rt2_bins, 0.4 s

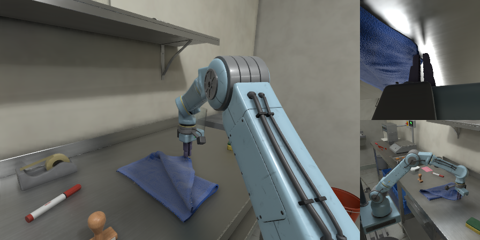R 558 -336 30, 0 0 -100, -11 -99 -1, 6. Camera 147 168 329, 65 -72 -24, -75 -67 1

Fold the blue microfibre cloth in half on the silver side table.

0 128 130 125 128 128 128 120
